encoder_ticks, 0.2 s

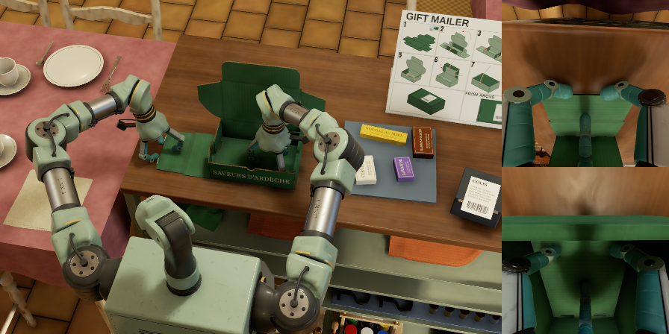R joints 105 10 -121 67 -88 84 53, 589 -64 17, -1 0 -100, -88 48 1, 80, tips 0 -49 146, 42 24 146, -41 24 146. L joints 98 40 -110 77 -93 83 41, 580 246 5, 1 -23 -97, 84 53 -11, 47, tips 0 32 133, 29 -11 132, -27 -16 133. Torso joints 293. Base. Camera -602 -294 1555, 60 15 -79, 21 -98 -3
3237,2156,669,2813,1049,3000,2656,80,0,-49,146,42,24,146,-41,24,146,3165,2501,802,2922,986,2991,2511,47,0,32,133,29,-11,132,-27,-16,133,293,0,0,2048

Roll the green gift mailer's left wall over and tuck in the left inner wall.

3218,2151,663,2819,1037,2973,2682,88,0,-48,147,32,26,147,-56,30,147,3177,2490,807,2918,995,3005,2502,46,0,31,132,26,-17,134,-27,-15,133,292,0,0,2048
